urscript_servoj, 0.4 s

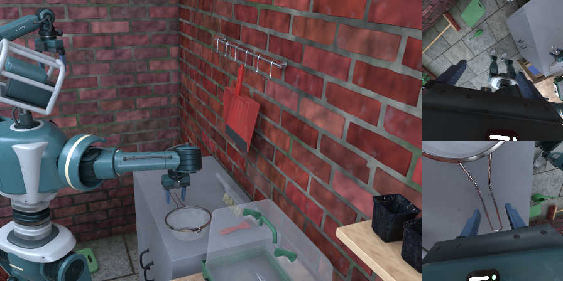R joints 101 66 -124 108 87 -60 -4, 421 -328 956, 6 6 -100, -70 71 0, 55. L joints 165 25 -138 72 -31 111 -152, 386 229 1460, 0 0 -100, 0 -100 0, 110. Torso joints 500. Camera -785 -998 1844, 84 36 -41, 40 -91 3
servoj([1.7571, 1.1515, -2.1719, 1.8792, 1.5201, -1.0494, -0.0658]) # right
rq_move(128) # right
servoj([2.8758, 0.4446, -2.4043, 1.2548, -0.5426, 1.9296, -2.6486]) # left
rq_move(0) # left
set_torso([0.500])

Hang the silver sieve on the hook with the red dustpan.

rq_move(249) # right
